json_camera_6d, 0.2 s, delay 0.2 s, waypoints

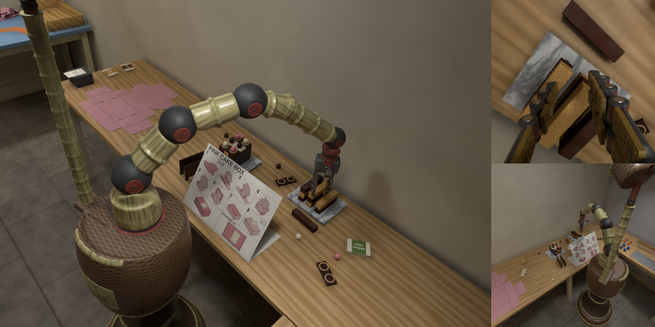R 313 113 1554, -7 75 65, -99 -13 4, 39. Base. Camera 1222, 7 -76 -65
{"arm": {"position": [0.313, 0.113, 1.554], "rotation": [-0.112, 0.644, -0.757, -0.991, -0.126, 0.039], "gripper": 0.039}, "base": [0.000, 0.000, 0.000]}

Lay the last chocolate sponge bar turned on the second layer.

{"arm": {"position": [0.295, 0.159, 1.534], "rotation": [0.345, 0.632, -0.695, -0.936, 0.173, -0.307], "gripper": 0.044}, "base": [0.000, -0.001, 0.000]}
